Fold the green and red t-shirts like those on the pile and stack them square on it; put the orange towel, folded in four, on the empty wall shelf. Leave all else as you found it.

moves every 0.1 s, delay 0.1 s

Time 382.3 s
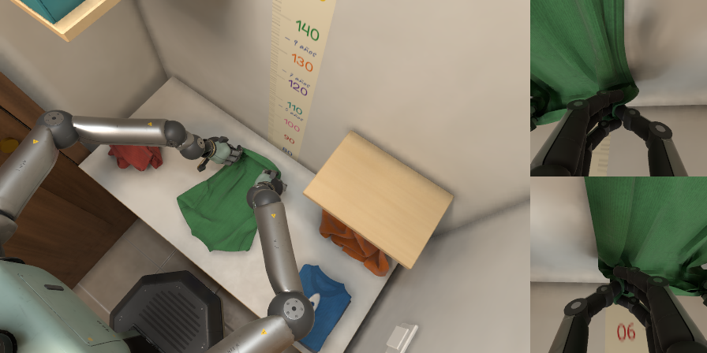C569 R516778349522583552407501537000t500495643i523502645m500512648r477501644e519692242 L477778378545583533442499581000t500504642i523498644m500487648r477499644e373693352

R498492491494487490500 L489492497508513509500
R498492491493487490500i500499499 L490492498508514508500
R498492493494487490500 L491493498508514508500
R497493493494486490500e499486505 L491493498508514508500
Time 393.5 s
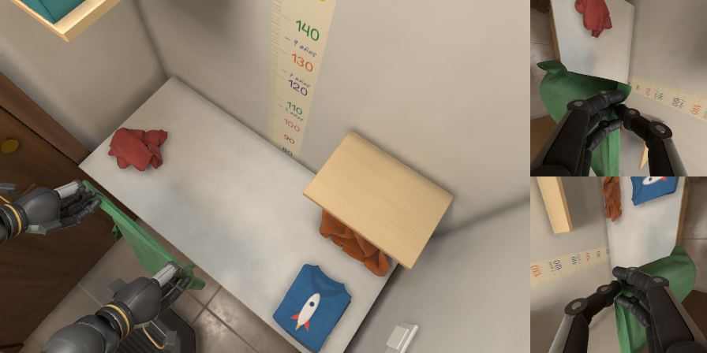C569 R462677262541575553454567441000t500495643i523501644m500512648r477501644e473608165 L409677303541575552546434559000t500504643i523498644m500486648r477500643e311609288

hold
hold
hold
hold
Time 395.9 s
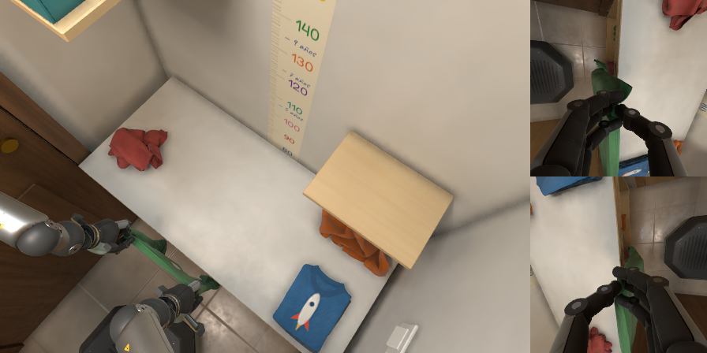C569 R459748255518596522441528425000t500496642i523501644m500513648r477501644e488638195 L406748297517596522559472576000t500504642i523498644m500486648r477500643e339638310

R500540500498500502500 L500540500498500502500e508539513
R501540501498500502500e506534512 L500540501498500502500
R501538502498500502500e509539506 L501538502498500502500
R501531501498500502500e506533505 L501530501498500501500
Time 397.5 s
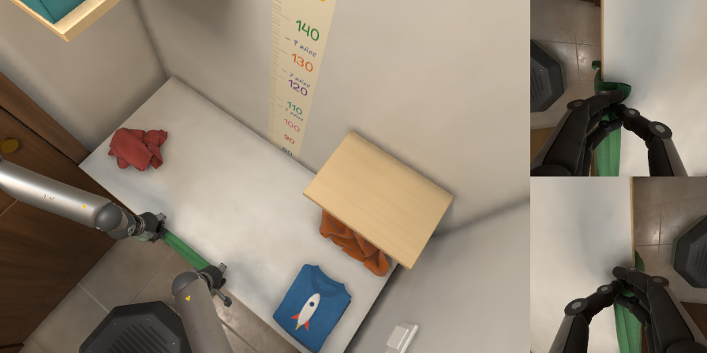C569 R471786270516597520441526424000t500496642i523501644m500513648r477501644e491671206 L418786312515597520559475576000t500504642i523498644m500486648r477500643e350670315

R514500518503500499500 L514500518503500498500
R515500518502500498500 L514499518
R515499518502500498500 L515499519502500498500
R515499519502500498500 L515500519503500498500
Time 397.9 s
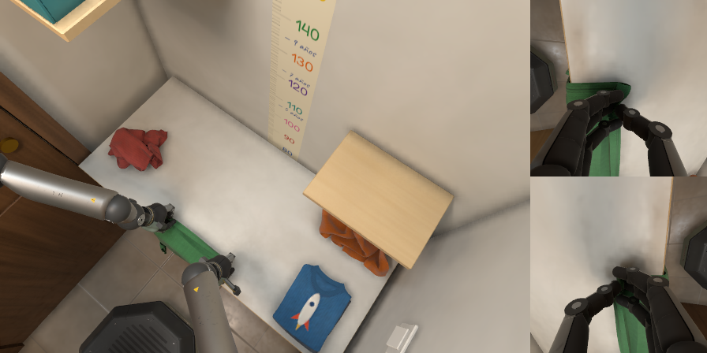C569 R478786279518596523441529425000t500496642i523501644m500513648r477501644e490672208 L424786320518596523559471575000t500504642i523498644m500486648r477500643e353672315

R515499519503500498500 L515500519503500498500
R515500519503501498500 L516499520502500498500
R516500519502501498500 L516499520502500498500e506511498
R516499521502500498500e494511508 L516499520503500498500e507512497
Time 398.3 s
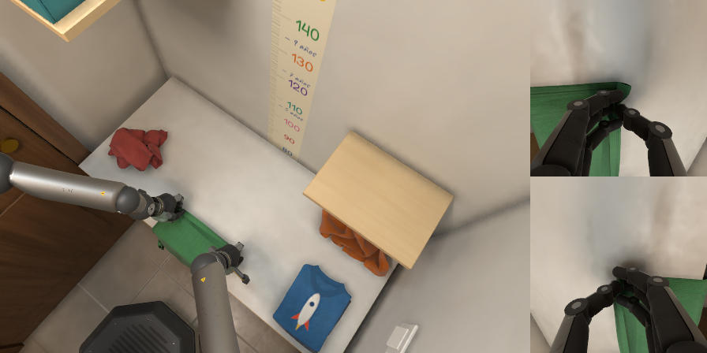C569 R485786288521594526442533426000t500496642i523501644m500513648r477501644e488674211 L432786329520594526558467574000t500504642i523498644m500486648r477500643e356674314

R515499520502500498500e494512507 L514500520
R513499515502500499500 L513499516502500499500
R509499511502500499500 L509499511502500499500
R504499505 L504499506
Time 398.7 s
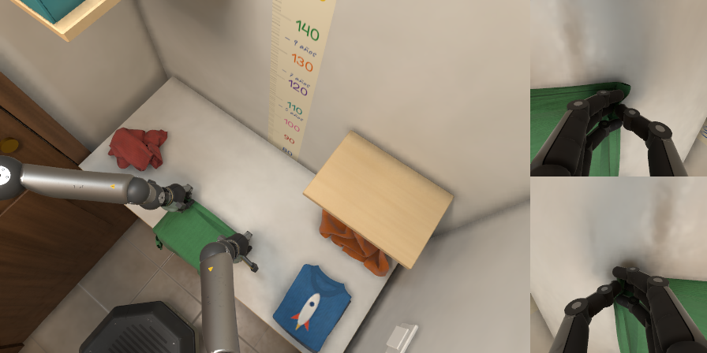C569 R491786296523593528442536427000t500496642i523501644m500513648r477501644e486678214 L438786338522593528557464574000t500504642i523498644m500486648r477500643e360677312

hold
R500498499
hold
hold
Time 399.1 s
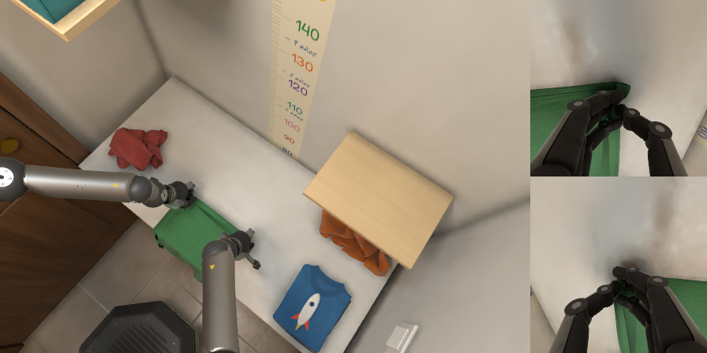C569 R493786298523593529443537427000t500496642i523501644m500513648r477501644e485678215 L439786340523593529557463573000t500504642i523498644m500486648r477500643e361677312

hold
hold
L499500500
hold
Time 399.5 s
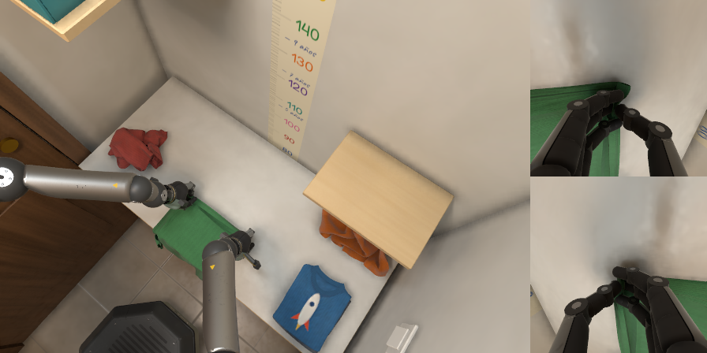C569 R493786298523593529443537427000t500496642i523501644m500513648r477501644e485678215 L439786340523593529557463573000t500504642i523498644m500486648r477500643e361677312

hold
hold
hold
B503500500
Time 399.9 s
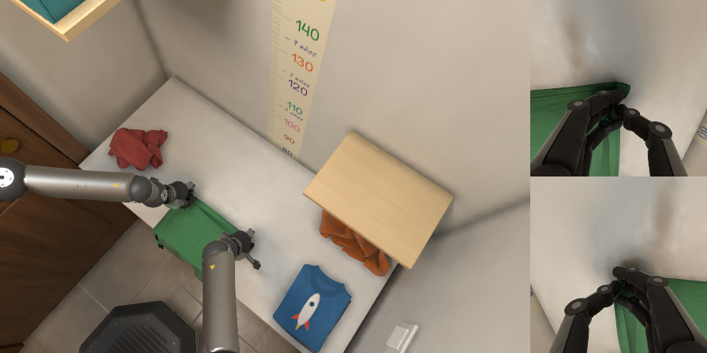C569 R493786298523593529443537427000t500496642i523501644m500513648r477501644e485678215 L439787340523593529557463573000t500504642i523498644m500486648r477500643e361678312

B510500500
B519500499
B528500499
B536500499
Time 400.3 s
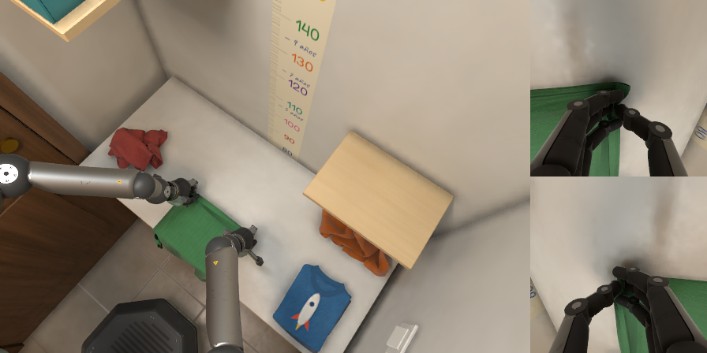C569 R496786302523593529443538427000t500496642i523501644m500513648r477501644e488678218 L443786344523593530557463573000t500504642i523498644m500486648r477500643e364678315

B542500499
B545499499
B546499499
B546500499
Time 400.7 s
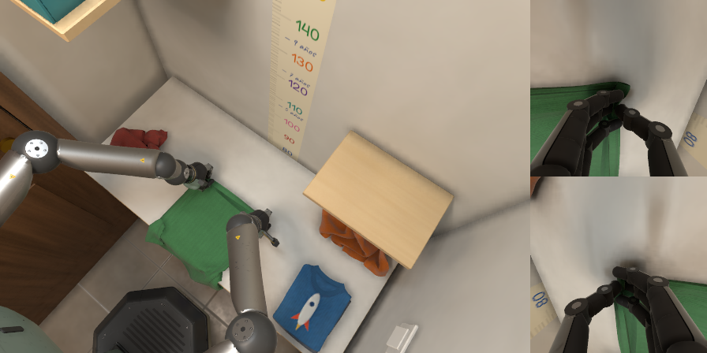C569 R508787317523593529442537427000t500496642i523501644m500513648r477501644e499678231 L455787359523593529557463573000t500504642i523498644m500486648r477500643e375678328

B543500499
B539500499
R499499499 B532499500
B526500500
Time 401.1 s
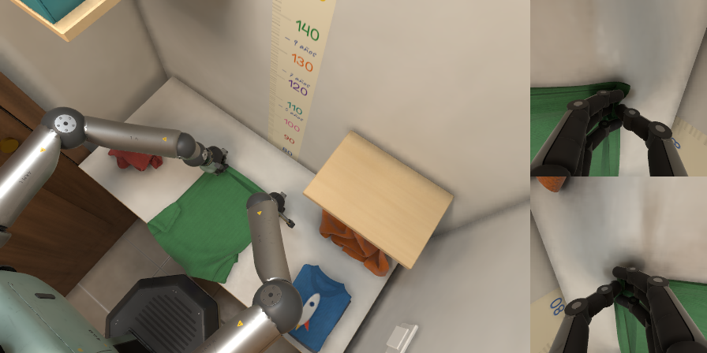C569 R520787331523593529442537428000t500496642i523501644m500513648r477501644e511678246 L467787373523593529558463573000t500504642i523498644m500486648r477500643e387678343

B516500500
B507500499
hold
hold
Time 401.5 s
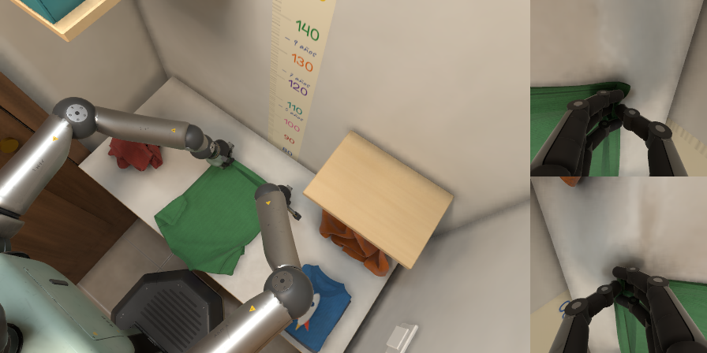C569 R524786335523593529442537428000t500496642i523501644m500512648r477501644e516678252 L471787378523593529558463573000t500504642i523498644m500486648r477500643e392677350

hold
hold
hold
hold
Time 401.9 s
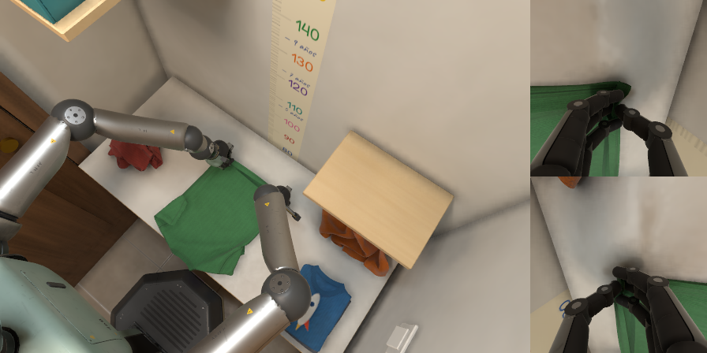C569 R524786335523593529442537428000t500496642i523501644m500512648r477501644e516678252 L471787377523593529558463573000t500504642i523498644m500486648r477500643e392678349

hold
hold
R500499500t500507497 L500499500
R501500501t500502499i500503502m500491497r500502501 L501499501t500498499i500498501m500510496r500496501
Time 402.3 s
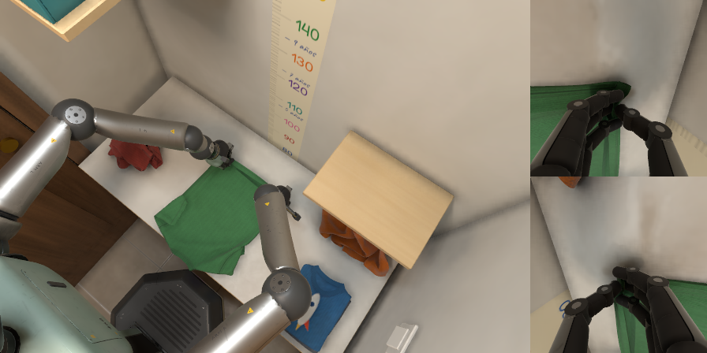C569 R524786335523593529442537428000t500496642i523501644m500512648r477501644e516678252 L471787377523593529558463573000t500504642i523498644m500486648r477500643e392678350

R501500501t500494502i500509503m500498498r500509502 L501499501t500507502i500492503m500503498r500490503
R501499501t500494502i500508502m500497498r500508502 L501499502i500493503m500504498r500491503
R501499501t500490502i500509502m500501498r500510502 L501499502t500511502i500491502m500501498r500488503
R501499501t500494502i500503501m500499499r500504501 L501499501t500507502i500497501m500502499r500493502
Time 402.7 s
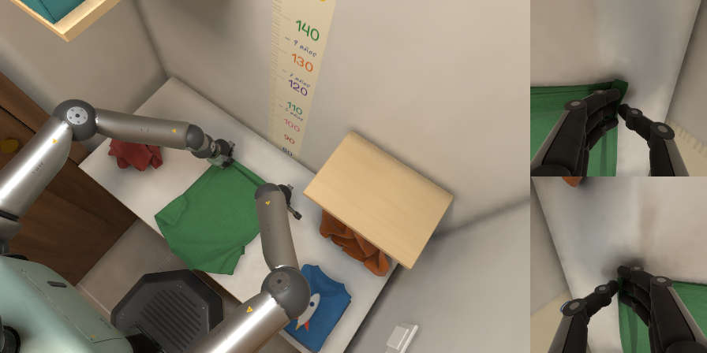C569 R525787336524593529442537428002t500491644i523508646m500511647r477508646e515678252 L472787378523593529558463573003t500509644i523492646m500488647r477493646e393678349

R501499502t500493501i500505501m500503500r500505501 L501499501t500506501i500495500m500498500r500491501
Rt500498500i500502500m500501500r500501500 L501499501t500502500i500498500m500499500r500498500
R501499501t500496500i500505500m500505500r500504500 L501499501t500504500i500495500m500495500r500496500
R501499502t500500499i500501500m500501500r500501500 L501499502t500501500i500498500m500498500r500499500
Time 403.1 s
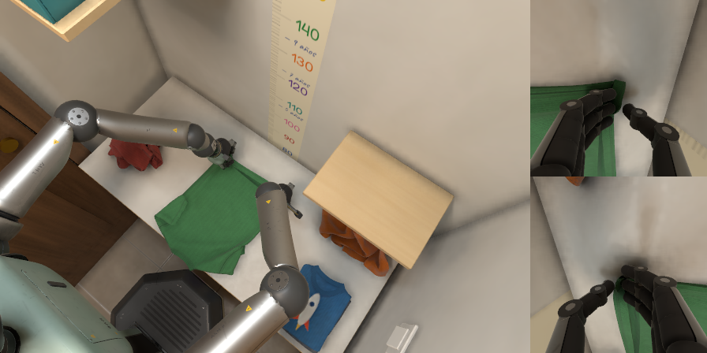C569 R525787337523593529442537428010t500485645i523513647m500513646r477513647e515679253 L473787379523593529558463573010t500515645i523487647m500487647r477486647e394678349

R502499504502500499500t500496500i500504500m500504500r500504500 L503499503502500499500t500504500i500496500m500495500r500496500
R504499506504500497500t500499500i500501500m500501500r500501500 L505499505504500497500t500502500i500499500m500499500r500499500
R507498508505500495500t500495500i500505500m500505500r500505500 L507498509505500495500t500505500i500496500m500496500r500496500
R509498510507500494500t500499500i500501500m500502500r500501500 L508498511507500494500t500502500i500499500m500499500r500498500
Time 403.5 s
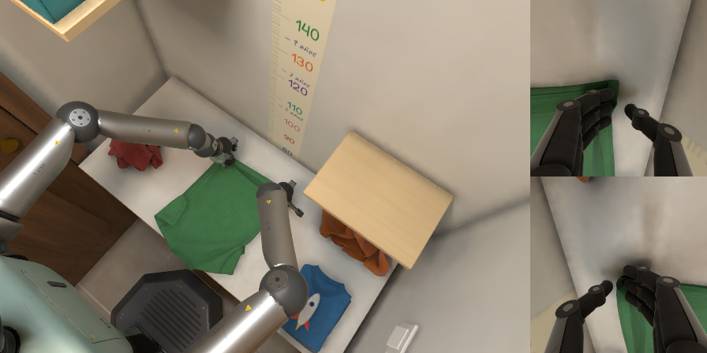C569 R527787339526591532443542429015t500482645i523516647m500516646r477516647e515679253 L475786381525591533557459571017t500518645i523484647m500483646r477483647e394679349

R508498510508499494500t500496500i500504500m500504500r500504500 L507498510508500494500t500504500i500495500m500496500r500495500
R506498507508499495500t500499500i500501500m500501500r500501500 L505498506507500494500t500501500i500498500m500499500r500498500
R502496504507500495500t500495500i500505500m500504500r500505500 L503496503506500494500t500504500i500495500m500496500r500496500
R500494501505500496500t500495500i500505500m500505500r500505500 L500495501505500496500t500505500i500496500m500495500r500496500
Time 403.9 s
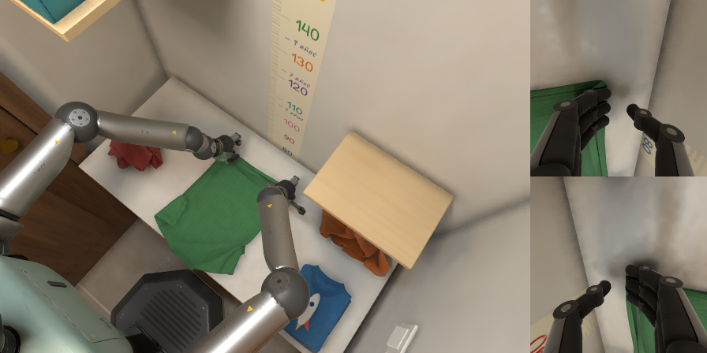C569 R531786344533584542448554434021t500480645i523519647m500519646r477519647e515681252 L478786386533585542553447566023t500521645i523480647m500481647r477480647e393680349

R498491501504500497500 L500492500504500497500t500504500m500496500
R497489502503500498500t500497500 L500489500503500498500i500498500
R495486503502500498500 L500486500502500498500
R495484504502500498500 L499484500502500498500
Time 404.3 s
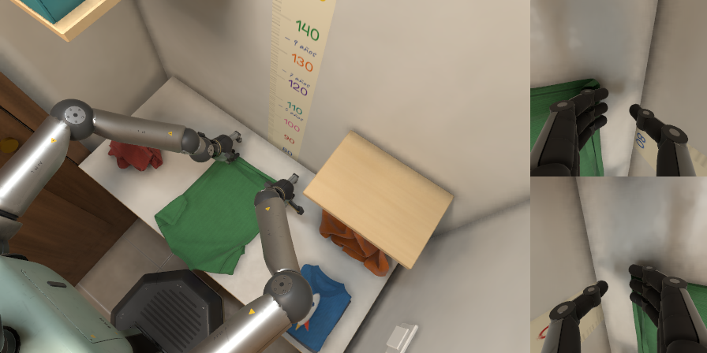C569 R530782345537581547450559437031t500475645i523523647m500524646r477523647e517680251 L478782386537581546550441563031t500525645i523476647m500476647r477476647e391679350

R494486503502500499500 L499486499502500498500
R494489501 L499489499
R490490496500503502500 L498490499501502502500
R484489490500506504500 L495490498500506505500
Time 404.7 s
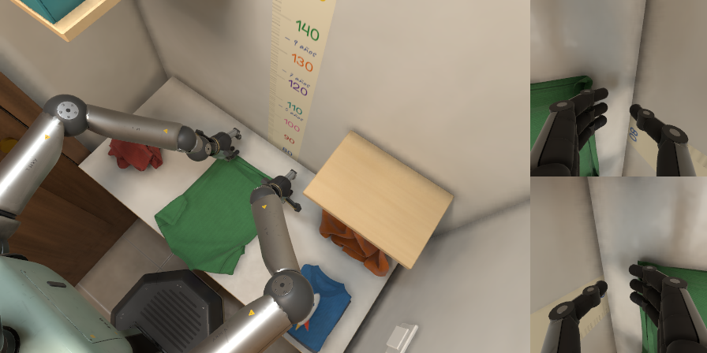C569 R528777346538579548450561438031t500474645i523524647m500524646r477524647e517677251 L478777386538579548549439562031t500525645i523476647m500476647r477476647e388676351

R475485485499509507500e500493500 L493489497499509508500
R467483481499511510500e501491500 L492487497499511510500e498492500
R463483480499512511500e499492501 L491487496499513511500e498493501
R463485481498513511500 L491488497499513511500e503490499
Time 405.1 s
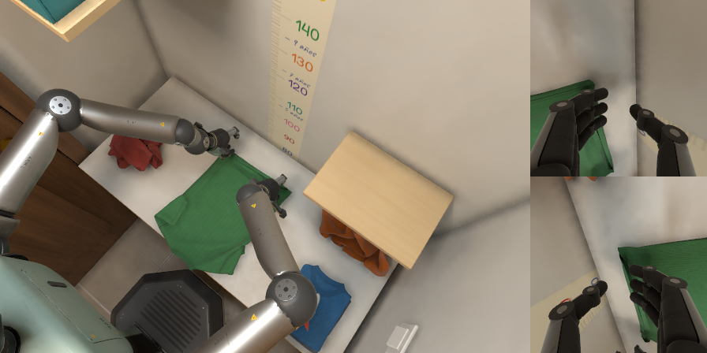C569 R516771339534584542435554446031t500474645i523524647m500524646r477524647e518673249 L475772385534584542565447554031t500525645i523476647m500476647r477476647e387671352

R462488483498513511500 L492490496499513511500
R462491484498513511500 L493493495499513511500e504493497
R462496485498514511500 L493496494499514510500e502501499
R461498486498515509500 L493498494498514509500
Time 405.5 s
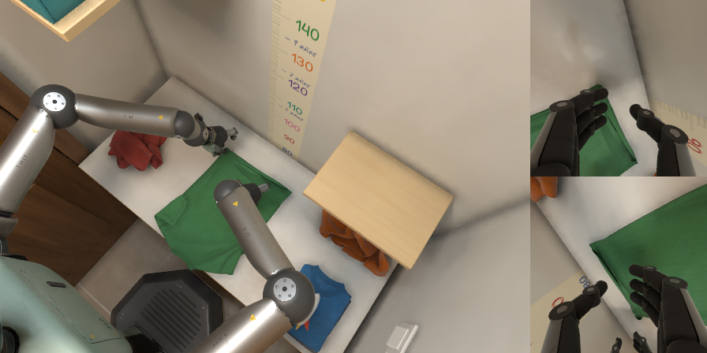C569 R499766332528590534418540460031t500474645i523524647m500524646r477524647e517671251 L472769383528590534583460539031t500525645i523476647m500476647r477476647e387667351

R459500488499515508500 L493500494498514508500
R459500489499515508500e484499518 L493500494498515508500
R458501490498515508500e478486522 L492500493498515508500
R458501490498515508500e477487522 L492501492498515508500
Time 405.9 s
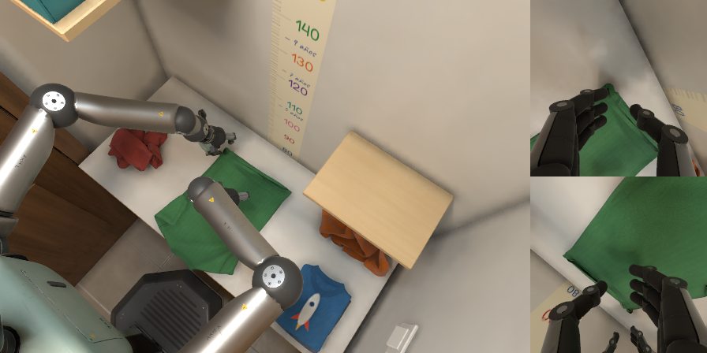C569 R481767327523594527406529480031t500474645i523524647m500524646r477524647e511672257 L469769381522594525594472520031t500525645i523476647m500476647r477476647e388665351

R458501492498515508500e477492520 L492502492498515508500
R458502493498515508500e476494519 L494502493498515508500
R460502493498515508500e478501517 L495502494498515508500
R460503493498515508500e480502515 L495502494498516508500e511502495
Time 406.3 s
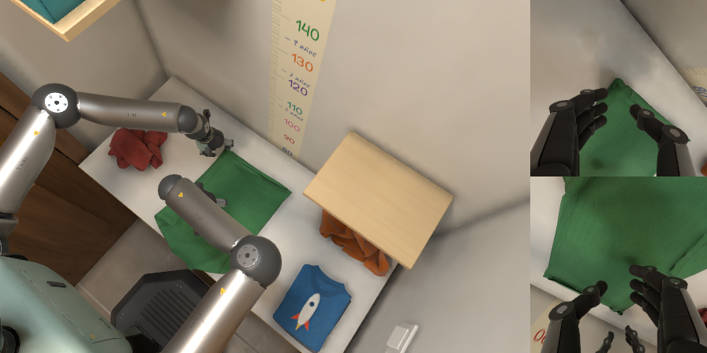C569 R462768324517597519402517502031t500474645i523524647m500524646r477524647e501667266 L466770378516597517599484498031t500525645i523476647m500476647r477476647e390663350

R461503495498516507500e478500515 L496502494498516507500e509509497
R462504496498516507500e478505514 L496504494498516506500e507511498
R463505497497515507500 L497504496498515505500e508510497
R463508497497515507500 L497506495497515506500e512510495
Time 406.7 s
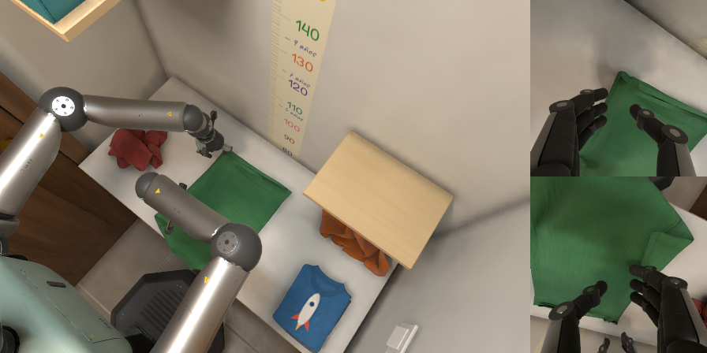C569 R445770322511599513403507525031t500474645i523524647m500524646r477524647e491668273 L464772376509599511597494475031t500525645i523476647m500476647r477476647e393665349

R464509498497516506500 L498507495497516506500
R466510498496516506500 L499506496498516505500
R466511499496516507500 L499508495498516505500e515513492
R467512500497515506500 L499508496498515505500e514519492
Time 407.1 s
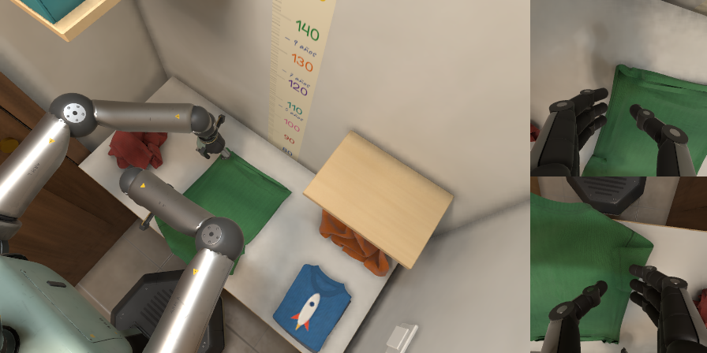C569 R429774322504600506412501548031t500474645i523524647m500524646r477524647e482675277 L463775375503600505588500452031t500525645i523476647m500476647r477476647e398667346

R473510501498512505500 L499507497498512504500e514515493
R481507500499509504500 L499505498499509503500e512510493
R491503499 L500503497500505502500
R497501498500501501500
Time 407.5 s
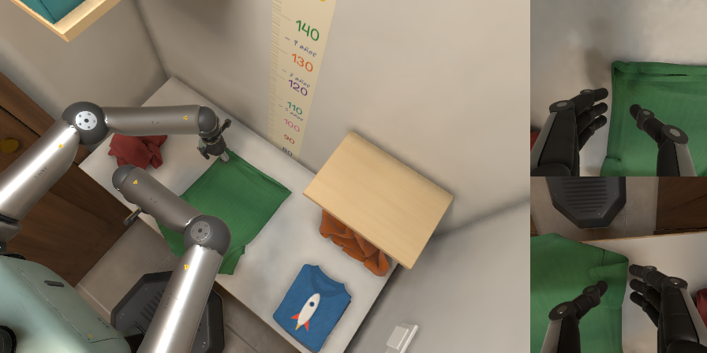C569 R419779322498600502421497562031t500474645i523524647m500524646r477524647e475681280 L463779374498600502579503438031t500525645i523476647m500476647r477476647e402673344

hold
R501499499
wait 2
R501499499 L500498498
hold
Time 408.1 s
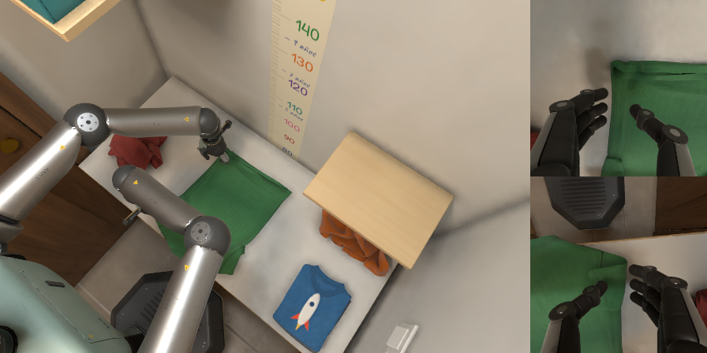C569 R418779322497600502421496562031t500474645i523524647m500524646r477524647e475682280 L463779374497600503578504438031t500525645i523476647m500476647r477476647e403673344

R501499499
hold
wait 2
R499501500 L501500501
R498503501t500501500m500499500 L502502504t500499500i500501500m500501500r500501500
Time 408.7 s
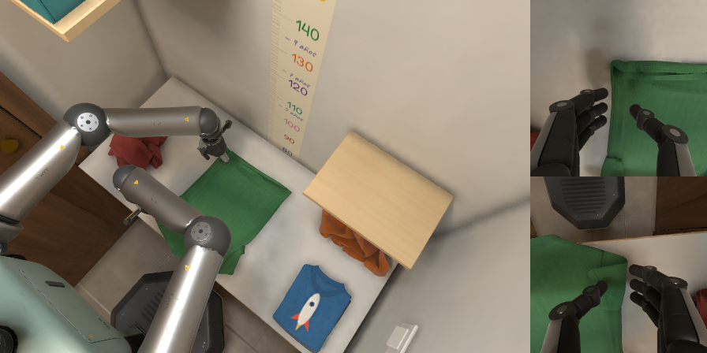C569 R419779323497600502421496562031t500474645i523524647m500524646r477524647e475682280 L463779374497600503578504438031t500525645i523476647m500476647r477476647e403673344

R497505501 L502506507
R497506502i500499500r500499500 L502508508r500502500
R497508502 L503509507i500501500
R497509501 L503508506500500500500t500499500i500501500m500501500
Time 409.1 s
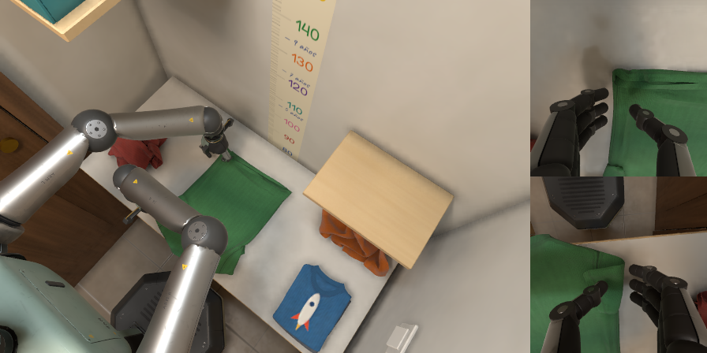C569 R418781324497600502421496562030t500475645i523523647m500523646r477523647e473683280 L464782377497600502578503438030t500525645i523477647m500477647r477477647e406676341

R498509499 L501509503
R499509499 L501509500
R500511499 L500510499
R500511499 L500510499
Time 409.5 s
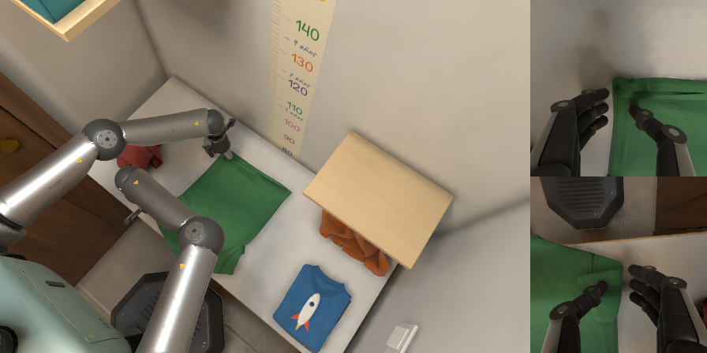C569 R417786324497600502421496562030t500475645i523523647m500523646r477523647e471686280 L465786379497600502578503438028t500524645i523478647m500478646r477478647e410681338

R500509499 L499508499
R500507498 L499506498
L499503498
hold
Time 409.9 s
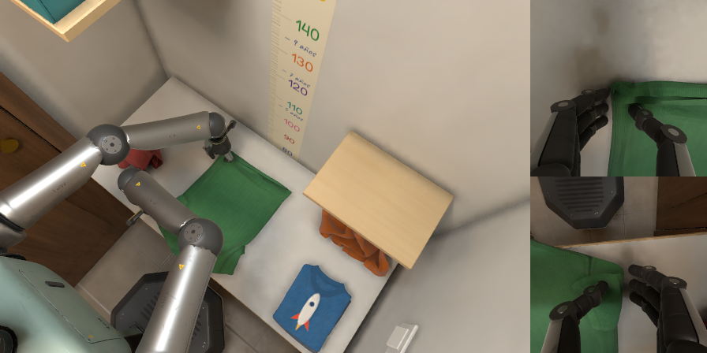C569 R417790324497600502421497562029t500476645i523523647m500523646r477523647e470689280 L465789379498600502578503438027t500523645i523478647m500478646r477478647e411684337

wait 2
Ri500499500r500499500 L499502498i500501500
R501501498t500504500i500496500m500496500r500496500 Lt500497500i500504500m500504500r500504500
R502501498t500502500i500498500m500499500r500499500 L500502497t500498500i500501500m500501500r500501500
R502501498t500505499i500497499m500497500r500497499 L500502497t500494498i500503499m500503499r500504499
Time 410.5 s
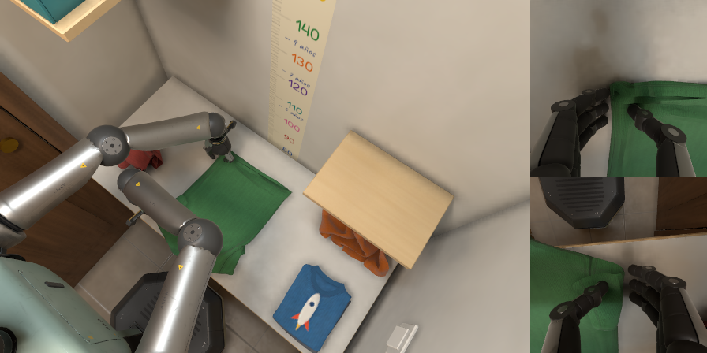C569 R417790324498600502421497562028t500477645i523522647m500522646r477522647e470689280 L466789379498600502578503438026t500522644i523479647m500479647r477478647e411685336

R502501498t500501500i500497500r500497500 L500502497t500489496i500506498m500506498r500506498
Rt500503501i500495500m500495500r500495500 L499501497t500489496r500506498
R501501498t500503501 L499500497t500492498i500505499m500505499
R502501497t500503501i500495500m500495500r500495500 L500499498t500495499i500504499m500504499r500503499
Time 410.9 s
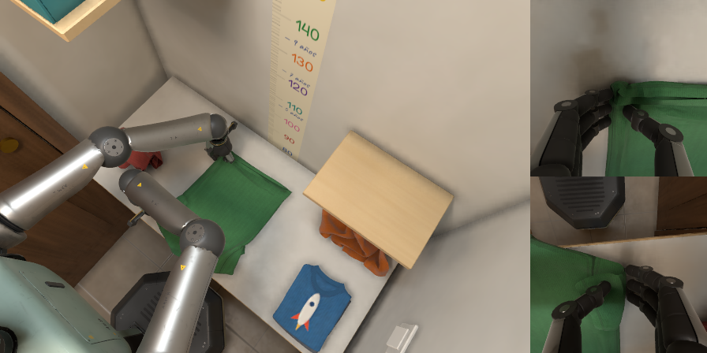C569 R418790324497600502421497562021t500480644i523518647m500519646r477518647e471689280 L466790378498600502578503438012t500513641i523484645m500484645r477484645e412685336

Rt500504500i500496500m500495500r500496500 L500499497t500496500r500503500
R502501498t500504500i500495500m500495500r500495500 L500499497i500503500m500503500r500503500
Rt500504501m500495500r500496500 L500499497t500497500i500503500m500503500r500503500
R501501498i500495500m500495500r500495500 L500499497t500497499i500503500m500503500r500503500
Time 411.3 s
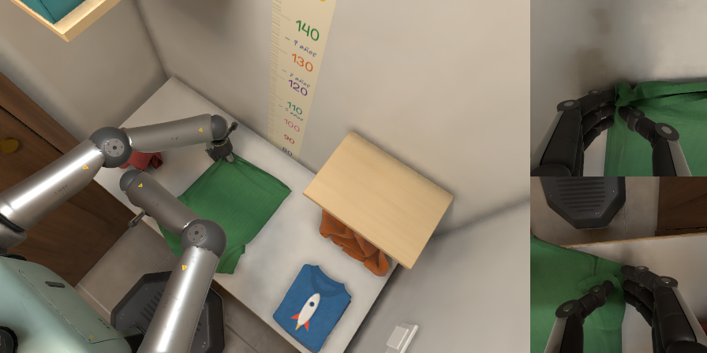C569 R419790323498600502421497562011t500484644i523513647m500513647r477513647e472689280 L467790378497600502578503438004t500509641i523487645m500487644r477487645e413685335

R501501497t500504501i500495500m500495500r500495500 L501499497t500496499i500503500m500504500r500503500
R502501497t500505500i500494500m500495500r500495500 Li500503500r500503500
R501501498t500505500i500494500m500495500r500495500 L500500497t500496499m500504499
Rt500505500i500494500m500494500r500494500 Li500503499r500503499
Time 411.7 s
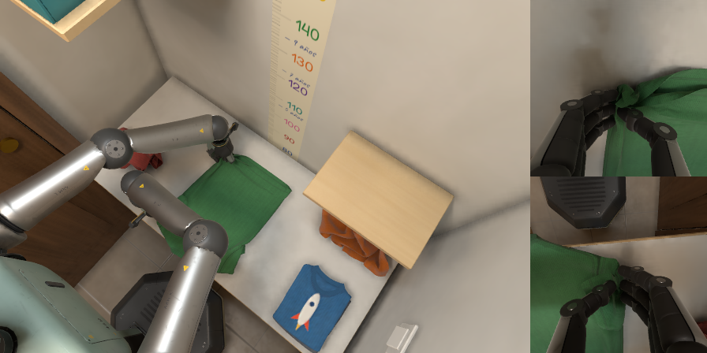C569 R419790322498600502421497562002t500488645i523507647m500509647r477508647e473689279 L467790378497600502578503438001t500507641i523490645m500489645r477490645e413686335

Rt500501500i500494500m500493499r500494500 Lt500496499m500505499
Rm500492499
Rt500506497i500497498m500494497r500497498 Lt500495499r500502500
Rt500512495i500495497m500492496r500496497
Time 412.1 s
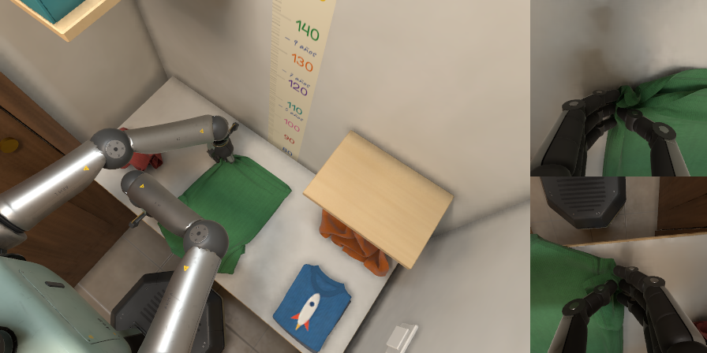C569 R419789323497600502421496562001t500488646i523501647m500507649r477502647e473689279 L467790377497600502578503438000t500506641i523493644m500489646r477492644e413686335

Rt500516493i500494496m500490495r500494496 Lt500495498i500502500m500506498r500502500
Rr500495498 Lt500495498r500503500
Li500502500m500507498
Lt500494498
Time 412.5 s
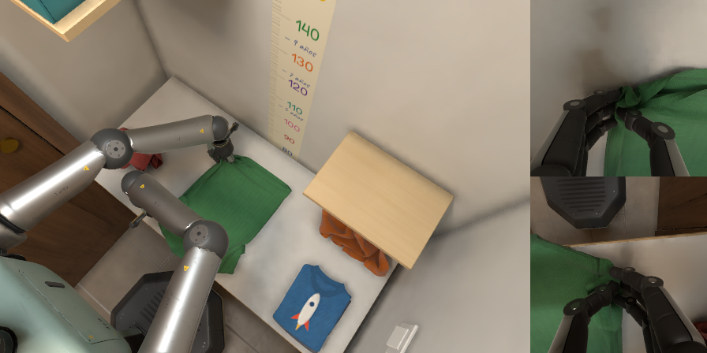C569 R419790323497600502421496562000t500492644i523496644m500509648r477497644e473689279 L468790377497600502578503438000t500506642i523494644m500488646r477493645e413686335

Ri500499500 Li500502500r500502499
Lm500508498r500502499
hold
Lt500494497i500502499r500502499
hold
Lt500493497
Lr500502499
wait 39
R500498498 L499498498
R501494498 L499495498501500499500
R503489497501500501500 L500492497501500498500m500509497
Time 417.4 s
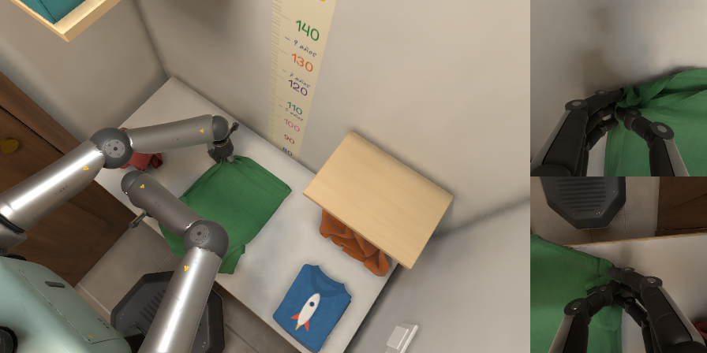C569 R419789322497600502421496562000t500493644i523495644m500510649r477496644e473689279 L468789377497600502578503438000t500505642i523495644m500488647r477494644e413685335

R503486496502500502500 L501489497501500497500r500502500
R504486495 L502489495501500497500e490495509
R505486495501500502500e513492497 L502489495502500497500e490496509
R506487494501500502500 L502491496501500497500i500501500
